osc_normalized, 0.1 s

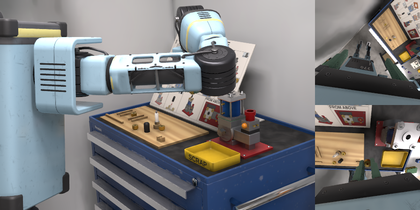R 358 -430 169, 0 1 -100, -33 -94 -1, 18. L 361 -10 478, 0 0 -100, 0 -100 0, 110. Base. Camera -997 -889 558, 88 37 -29, 37 -93 -6

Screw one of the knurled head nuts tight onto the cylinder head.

[0.012, -0.134, 0.051, 0.000, 0.000, 0.000, 0.84, 0.000, 0.000, 0.000, 0.000, 0.000, 0.000, -1.00, 0.000, 0.000, 0.000]
